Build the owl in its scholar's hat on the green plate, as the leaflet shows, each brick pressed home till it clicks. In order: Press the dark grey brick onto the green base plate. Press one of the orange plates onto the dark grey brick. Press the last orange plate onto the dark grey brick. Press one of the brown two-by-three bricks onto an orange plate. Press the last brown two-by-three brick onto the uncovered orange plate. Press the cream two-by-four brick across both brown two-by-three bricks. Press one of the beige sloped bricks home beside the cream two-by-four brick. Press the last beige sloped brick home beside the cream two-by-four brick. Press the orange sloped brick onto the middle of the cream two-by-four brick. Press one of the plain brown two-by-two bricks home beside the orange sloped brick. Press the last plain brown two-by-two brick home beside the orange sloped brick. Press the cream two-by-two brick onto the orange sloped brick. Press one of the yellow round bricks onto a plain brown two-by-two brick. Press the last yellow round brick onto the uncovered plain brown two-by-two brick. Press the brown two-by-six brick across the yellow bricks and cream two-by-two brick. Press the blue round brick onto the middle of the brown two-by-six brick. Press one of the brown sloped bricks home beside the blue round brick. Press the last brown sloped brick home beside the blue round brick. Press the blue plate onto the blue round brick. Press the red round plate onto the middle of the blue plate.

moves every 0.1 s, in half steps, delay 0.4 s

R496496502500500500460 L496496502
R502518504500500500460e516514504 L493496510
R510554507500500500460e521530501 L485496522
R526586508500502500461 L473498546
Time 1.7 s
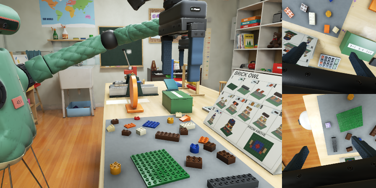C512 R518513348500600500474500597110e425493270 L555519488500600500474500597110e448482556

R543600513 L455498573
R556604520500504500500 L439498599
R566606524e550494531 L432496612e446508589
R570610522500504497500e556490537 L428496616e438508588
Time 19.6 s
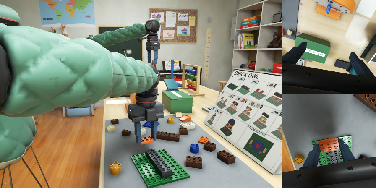C512 R503576403500600501592500538047e455502287 L517519553500600500474500597110e405487609

R499502501
R499504501
R499502501
hold
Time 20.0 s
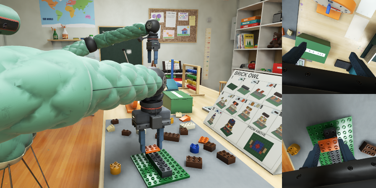C512 R507577390500600500594500534047e447507279 L517519553500600500474500597110e405487609

hold
hold
hold
hold
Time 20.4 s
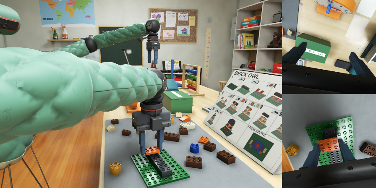C512 R507578390500600500594500534047e447507279 L517519552500600500474500597110e405486608

R497496503
R496496504
hold
hold
R499496501
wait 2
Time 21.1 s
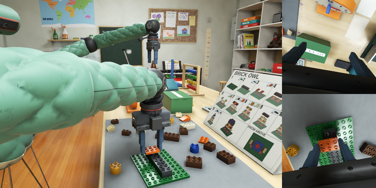C512 R507578390500600500594500534047e447507279 L517519552500600500474500597110e405486608

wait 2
R497502500
R497508500
R497510500
R499508501
R499508501
R497508500
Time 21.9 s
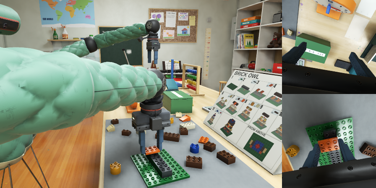C512 R506579391500600500594500534047e448507280 L517519553500600500474500597110e405486608

R497512500
R497516500
R497514500
R497514500
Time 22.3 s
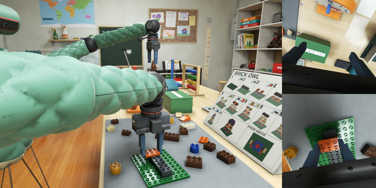C512 R507580390500600500594500534047e448508280 L517519552500600500474500597110e405486608

R497508500
R497500500
R497498500
hold
hold
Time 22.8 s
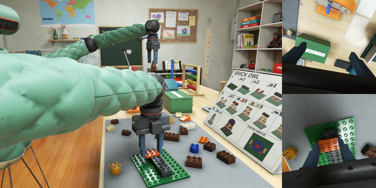C512 R506581391500600500594499534047e448508279 L517519553500600500474500597110e405487608

R496498502500502500515
hold
hold
hold
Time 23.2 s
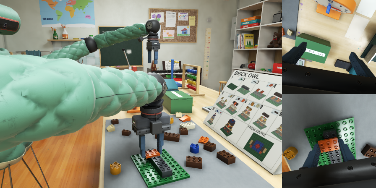C512 R507581390500600500594500534047e448509279 L517519553500600500474500597110e405487608

R499482501
R499460501e506482508
R506452506500496500500e512476517
R519458515500492500500
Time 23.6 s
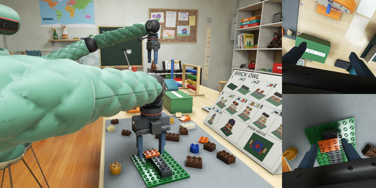C512 R506581390500600500594500533062e448509279 L517519552500600500474500597110e405486608

R543476530499482501500
R575490549500470500500
R599500567500462500500e587472588
R612504577499456499500e593474602
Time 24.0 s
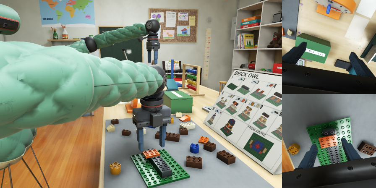C512 R507574391500600500594500535062e447506280 L517519552500600500474500597110e405486609

R619508581500452497500e595484612
R619512581501452499500e590496617
R615512577501454499500
R608512572500458497500
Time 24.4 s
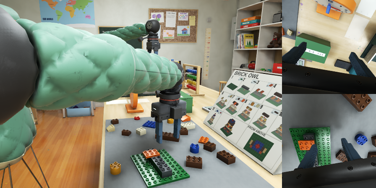C512 R524573402499600500584501555062e459501291 L517519553500600500474500597110e405487608

R588510559500464497500
R560504541500476497500e543512571
R530500521501488499500e525508543
R512496508501494499500
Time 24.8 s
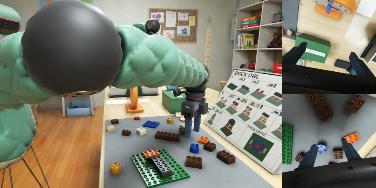C512 R549576418499600500561501579062e476499313 L517519553500600500474500597110e405486608

hold
hold
hold
hold
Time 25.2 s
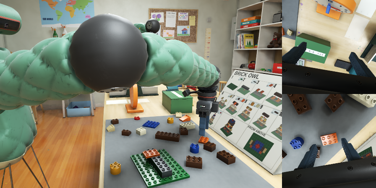C512 R560578426499600500548501588062e484500326 L517519553500600500474500597110e405486609

hold
R497498497
hold
hold
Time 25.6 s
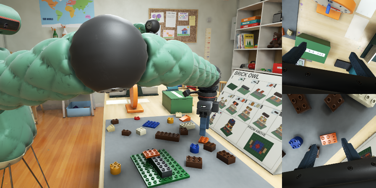C512 R560578426499600500548500588062e484500326 L517519553500600500474500597110e405486609

hold
R499510499
R497522500
R497534500
R497536500
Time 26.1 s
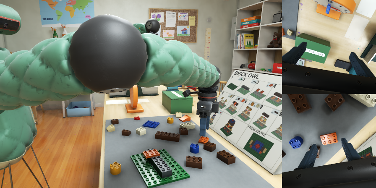C512 R560578426500600500548500588062e484500326 L517519553500600500474500597110e405486609

R499528499
R499516499
R497506500
R497500500
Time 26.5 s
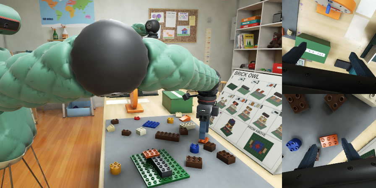C512 R560583426499600500548500588062e485502326 L517519553500600500474500597110e405486609

hold
hold
R499496499500500500460
R499496499500500500460
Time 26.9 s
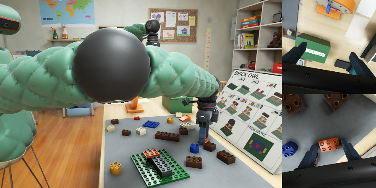C512 R560587426500600500548500588062e485505326 L517519553500600500474500597110e405486609

R497496500500500500460
R497496500500500500460
R497498500500500500490
R499498499500500500490
R499478499500500500490
R497444500e500482511
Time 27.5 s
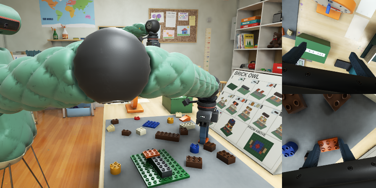C512 R560587425499600500548500588047e485505326 L517519553500600500474500597110e405486609

R493424496500502497500e496472507
R483430486499506499500e490478493
R465452464500514500500e482488472
R445464442501524501500e468492447
R428476425500532500500e454498426
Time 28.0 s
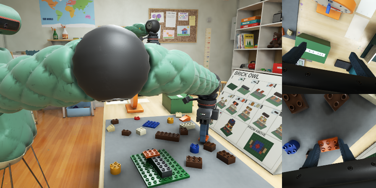C512 R560585425499600500548500588047e485503326 L517519553500600500474500597110e405486609

R414484413499536501500e446504418
R409492407499538501500e437512410
R410498409501538501500e434522412
R407502406501540501500e427526411
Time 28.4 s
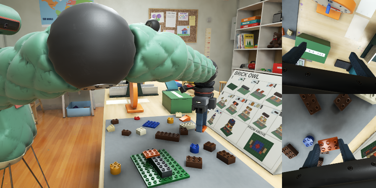C512 R554572419500600500556500583047e478498317 L517519553500600500474500597110e405486609

R407504406499540501500
R413508412499536501500
R417512418499534501500
R435512435499528501500
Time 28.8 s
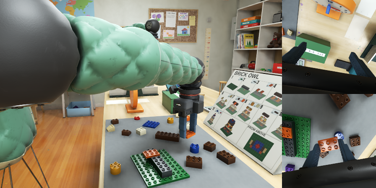C512 R536570400501600500576499565047e464499297 L517519553500600500474500597110e405486609

R455514457499518501500e464524468
R474516475499510501500e484510488
R488514492
R496514499
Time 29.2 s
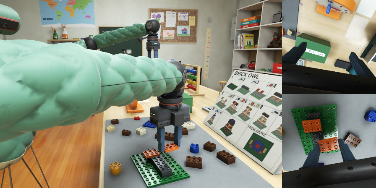C512 R518572382500600500591499542047e445508278 L517519552500600500474500597110e405486609

R499508501
R499504501
hold
hold
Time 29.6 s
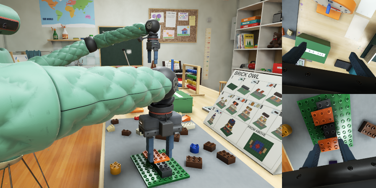C512 R512576375500600500594500534047e439512272 L517519553500600500474500597110e405487609

hold
hold
hold
R497496503
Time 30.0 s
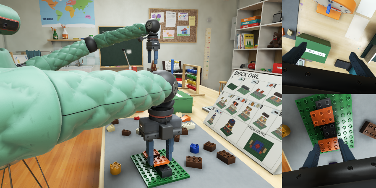C512 R512578375500600500594500534047e439512272 L517519552500600500474500597110e405486608

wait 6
R497502500
R497508500
R497510500501502499500
R499508501
R500506500500500500500
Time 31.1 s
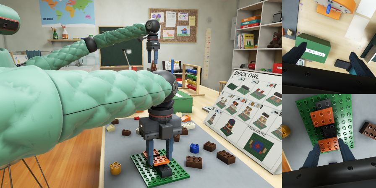C512 R512578375500600500594500534047e439512272 L517519552500600500474500597110e405487608

R499508501
R499512501
R499514501
R499514501
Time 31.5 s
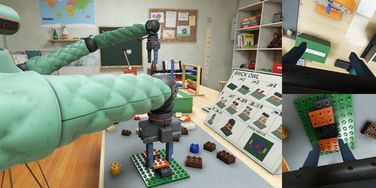C512 R512580375500600500594500533047e439513272 L517519552500600500474500597110e405487608

hold
R497508500
R497500500
R497498500
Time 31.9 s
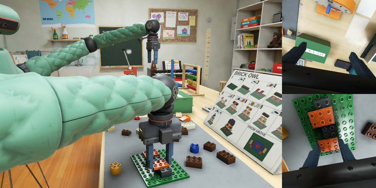C512 R512581375500600500594500534047e439513272 L517519552500600500474500597110e405487608

hold
hold
hold
R499498501500500500510
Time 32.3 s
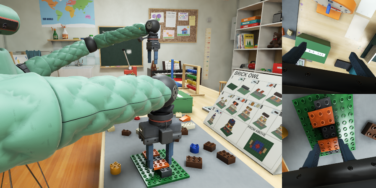C512 R512581375500600500594500534047e439514272 L517519553500600500474500597110e406487608

hold
hold
hold
R497492500
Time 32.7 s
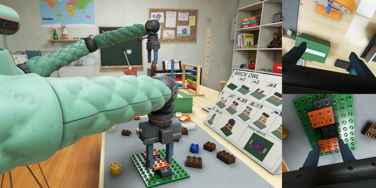C512 R512581375500600500594500534047e439514272 L517519553500600500474500597110e405487608

R497472500
R499454501
R506456506500490500500e514478514
R519470509500478500500
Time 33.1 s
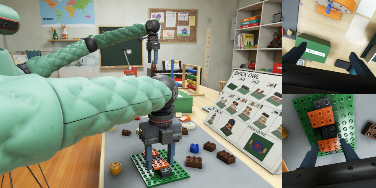C512 R512581375500600500594500534057e439514272 L517519552500600500474500597110e405487608

R540486516499460499500
R557498521500444500500
R570506528500430500500e563476552
R577510532500422500500e568476559
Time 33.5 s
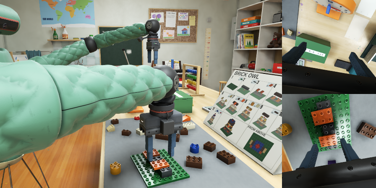C512 R512575376500600501593500536057e439512272 L517519552500600500474500597110e405487608

R576512531499424499500e566486558
R564516525500432497500e558494552
R549512519501450499500
R530506512501468499500
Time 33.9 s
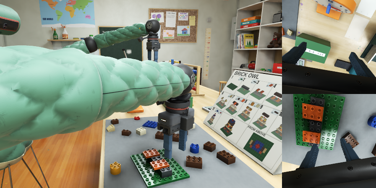C512 R524574380499600500574500568057e447508279 L517519553500600500474500597110e405487608

R511500505499484499500
R500498503
hold
hold
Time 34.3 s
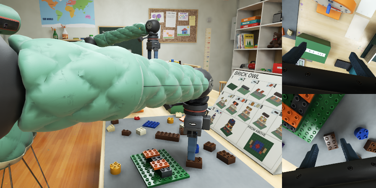C512 R539578385499600500532500595057e457505288 L517519552500600500474500597110e405486608

R499508501501500499489
R500518500
R499528499
R497530500
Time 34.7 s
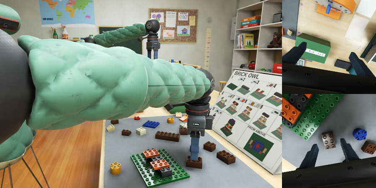C512 R539578386500600500527501596057e459505289 L517519553500600500474500597110e405486609

R496524502
R499512501
R499502501
hold
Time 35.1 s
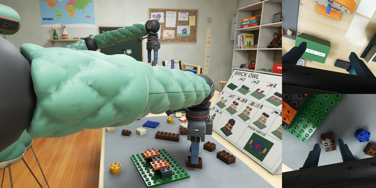C512 R540583385500600500527500596046e459507289 L517519552500600500474500597110e405486609

hold
R499496501500498500460
R499498501500498500460
R497498500500500500460
R497496500500500500460
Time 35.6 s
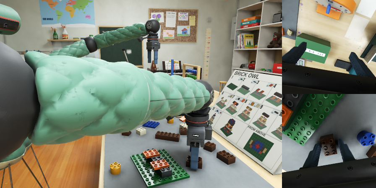C512 R540586385500600500527500596046e459508289 L517519553500600500474500597110e405486609

R497496500500500500490
R499496501500500500490
R499486501500500500490
R497470503
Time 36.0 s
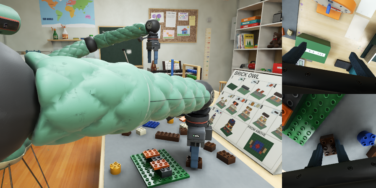C512 R540586385500600500527500596031e459509289 L517519552500600500474500597110e405486609

R494458500500504500500e504482510
R487452499500512500500
R474452495499524501500
R460456490499538501500
R449466487500550500500
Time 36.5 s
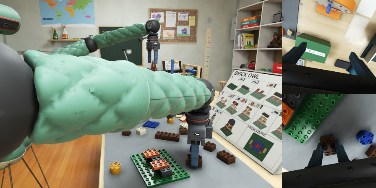C512 R540584385500600500527500596031e459508289 L517519552500600500474500597110e405486609

R442478486500558500500
R437488485500560500500e474504478
R436494483500564500500e470506474
R440500484500560500500e474508478
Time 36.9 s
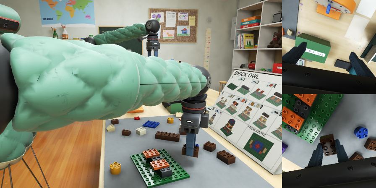C512 R535575384500600500542500591031e455505286 L517519553500600500474500597110e405486608

R444502486499556501500
R454502490499544501500
R467502494500530500500
R482502496500518500500
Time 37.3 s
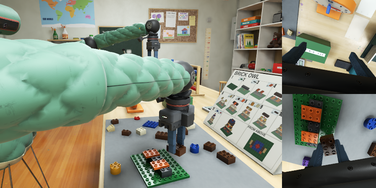C512 R525572381500600500572500569031e447507279 L517519552500600500474500597110e405486608

R493504499
R496504502
R497500503500500500500
hold
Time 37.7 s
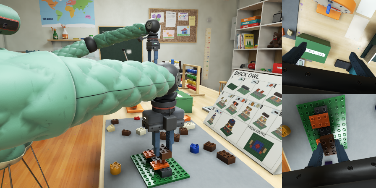C512 R514573378500600500593500537031e442510275 L517519553500600500474500597110e405486609

R497496500
hold
hold
hold
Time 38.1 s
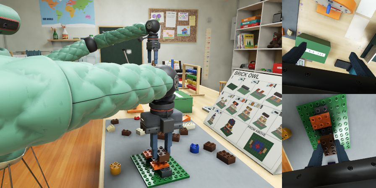C512 R513575378500600500594500533031e441510274 L517519552500600500474500597110e405486609

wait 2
R499502501
R499508501
R499510501
R499510501
R499508501
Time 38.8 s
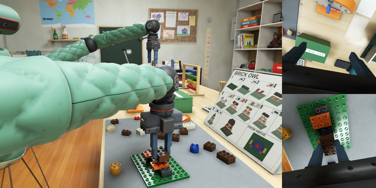C512 R513575378500600500594500534031e441510274 L517519553500600500474500597110e405486608

R496508502
R496510502
R496514502
R497512500
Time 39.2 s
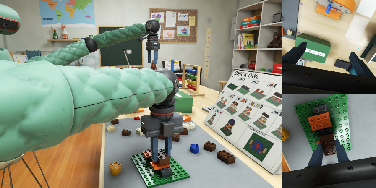C512 R513577378500600500594500534031e441511274 L517519552500600500474500597110e405486608

R497512500
R497506500
R497498500
R496496502
